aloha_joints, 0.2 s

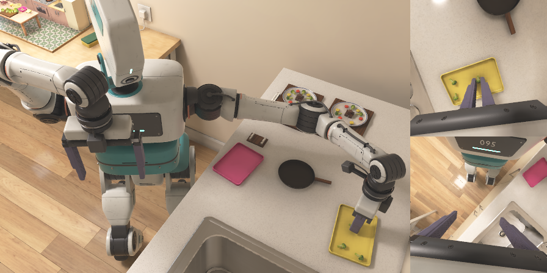R joints 151 3 -114 69 -28 99 -122, 372 4 278, 0 0 -100, 0 100 0, 128. L joints 65 81 -44 68 78 -108 37, 380 648 23, 0 0 -100, -81 59 0, 13. Torso joints 289. Base. Camera 929 210 991, -68 1 -73, 2 100 0
[1.142, 1.417, -0.772, 1.181, 1.360, -1.887, 0.640, 0.10, 2.637, 0.051, -1.995, 1.212, -0.483, 1.729, -2.133, 1.00, 0.289, 0.000, 0.000, 0.000]

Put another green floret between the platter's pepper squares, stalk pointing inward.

[1.142, 1.418, -0.772, 1.182, 1.361, -1.886, 0.640, 0.08, 2.637, 0.051, -1.995, 1.212, -0.483, 1.729, -2.133, 1.00, 0.289, 0.000, 0.000, 0.000]
